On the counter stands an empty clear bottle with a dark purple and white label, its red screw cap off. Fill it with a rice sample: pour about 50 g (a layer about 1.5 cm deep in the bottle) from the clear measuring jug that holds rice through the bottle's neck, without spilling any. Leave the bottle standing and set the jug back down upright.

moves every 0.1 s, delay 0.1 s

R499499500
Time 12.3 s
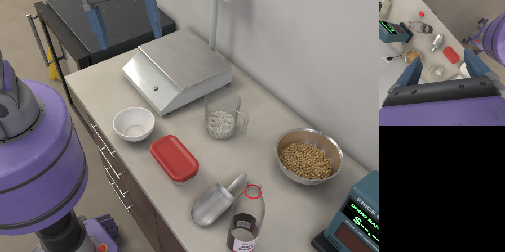C548 R469598390520594472402521500094e404521388

R498503504502501501500
R496510511504504503493
R493519519507507506500
R490526527510510509495
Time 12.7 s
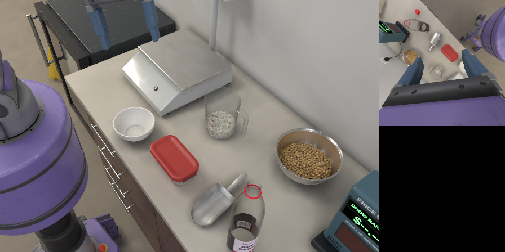C548 R468601394516596476402518505087e406521388

R489529532512513511500
R488529536514515512495
R488528538514516512500
R489526538514518512495
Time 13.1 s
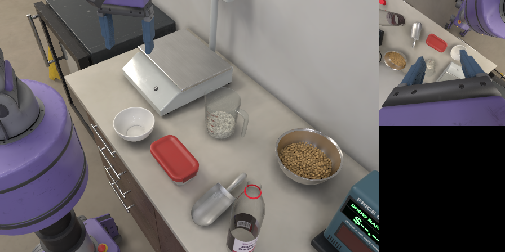C548 R463614409496600493404498527077e418525389

R491523538513519513500
R494521538513520513494
R497518538512520512500
R498516536512521513495
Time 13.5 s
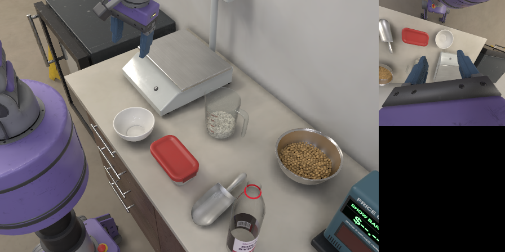C548 R461625426478596516418473550066e431532388

R501514535511522513500
R505512535510523513495
R508512533510523513500
R511511531510524513495
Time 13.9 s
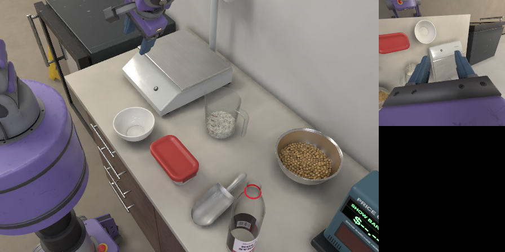C548 R463631442468586539446449567056e444542387

R515510528509524514500
R519511527508525514494
R522511525507525514500
R524512521507525514495
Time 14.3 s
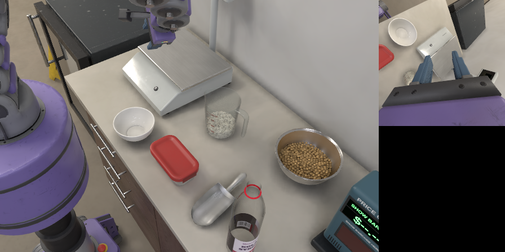C548 R469636453468574559481434573045e454553384

R527512517507526514500
R529513514506526515496
R532516511506526515500
R534518508506526515500
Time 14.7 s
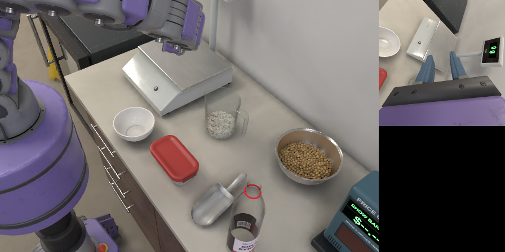C548 R483643462480559578530428563036e462566381

R534520503505527515500
R534522499504527516500
R535524495504527516500
R535527492504526516500
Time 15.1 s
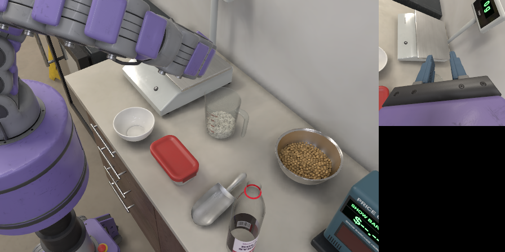C548 R500653462499550587567436537036e467580377

R534530488504526516500
R533532483504527516500
R530535479504528517500e510523495
R528537475503528517500e515516498
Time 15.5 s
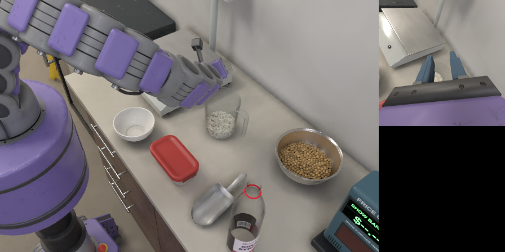C548 R515667456521546586590456502036e469595374

R525541472503527517500e511522497
R521540471503525516500e506525496
R516538470503524515500e504524495
R512535472502522513500e502522496
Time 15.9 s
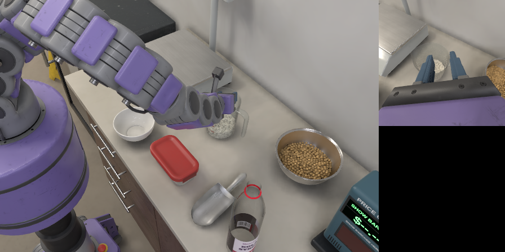C548 R526685444541550577591482464036e474604372

R508530476501518511500e501518498
R504525479501515509500e502515498
R502518484501512507500e502511499
R501512488501508505500e503508500
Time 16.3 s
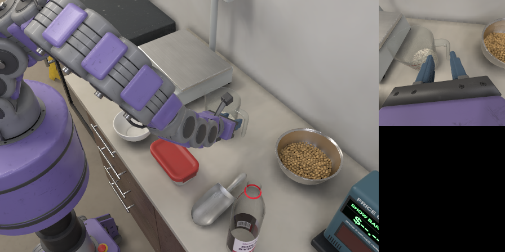C548 R529699433551555566580498441036e475612370

R500506494500504502500e502504501
R499502498500502501500e500502501
R498499500e501501501
Re502500501
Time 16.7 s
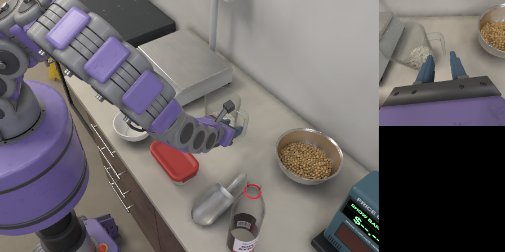C548 R530702431552557564577501436036e475615370

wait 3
R498498500
R497497500
hold
hold
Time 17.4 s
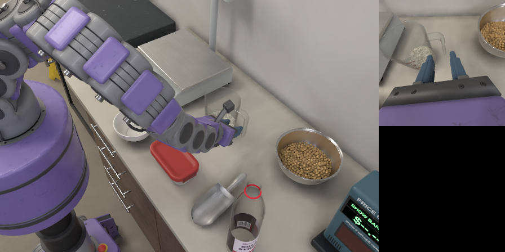C548 R530702431552557564577501436036e474615370

R499498501
hold
R499499501
R505504506
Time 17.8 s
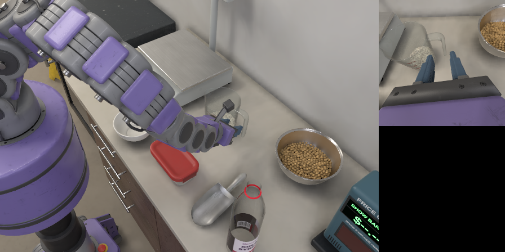C548 R530702431552557564577501436036e474614370

R512511514
R517517520
R519519522499501499500
R518516521
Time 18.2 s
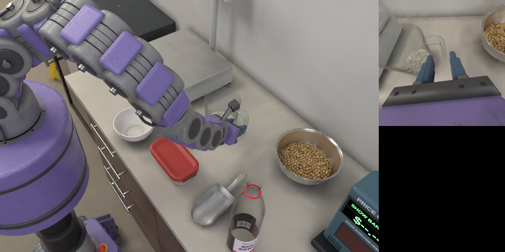C548 R535707436552557564577502436036e480618379

R514515520
R512511516
R508509512
R503505506
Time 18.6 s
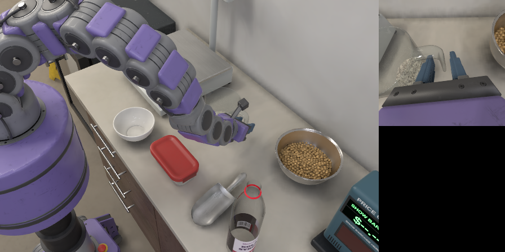C548 R542714445553557563577501436036e486624393

R500500502
hold
hold
hold
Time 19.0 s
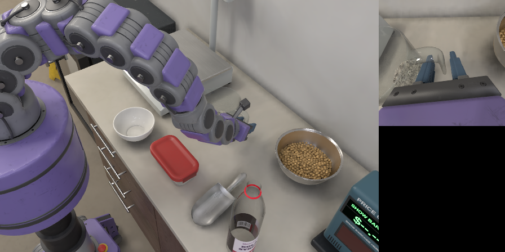C548 R544716446553557563576501435036e487626396

R499498500500500500464
hold
hold
hold
